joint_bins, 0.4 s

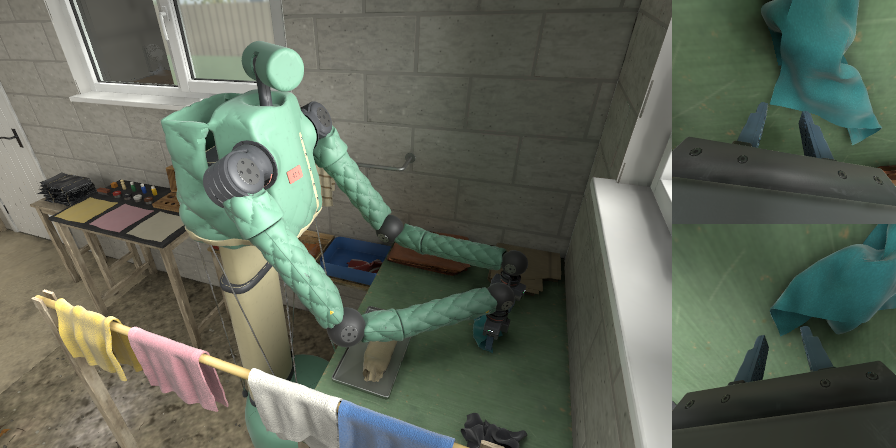R joints 33 4 -39 71 24 -93 -136, 816 31 849, 0 3 -100, 15 99 3, 44. L joints 28 11 -19 74 18 -99 -93, 841 214 855, -4 1 -100, -95 31 4, 42. Torso joints 945. Base. Camera 758 -1065 1974, -35 77 -53, 92 38 -6

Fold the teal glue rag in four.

129 129 126 126 131 132 118 101 130 127 126 120 128 132 125 97 128 128 128 128
